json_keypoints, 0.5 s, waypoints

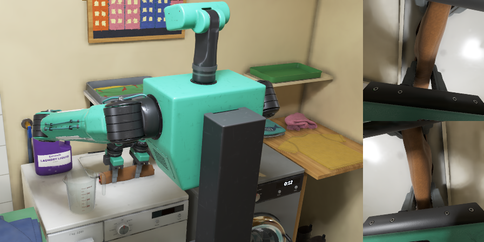R 592 -16 19, 8 13 -99, 100 -1 8, 27. L 594 92 23, 10 3 -99, -99 2 -10, 29. Base. Camera -1005 691 991, 80 -47 -38, -49 -87 5
{"right": {"points": [581.7, -32.1, 137.2, 568.5, -16.0, 16.7, 615.3, -16.5, 20.7]}, "left": {"points": [582.0, 88.5, 142.0, 570.0, 93.0, 20.1, 618.9, 91.9, 25.2]}, "base": [0.0, 0.0, 0.000]}

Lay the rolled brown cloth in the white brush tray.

{"right": {"points": [582.3, -31.6, 141.2, 570.9, -15.8, 20.6, 616.4, -16.2, 24.9]}, "left": {"points": [584.4, 88.5, 144.9, 573.2, 93.0, 23.1, 620.7, 91.9, 28.1]}}
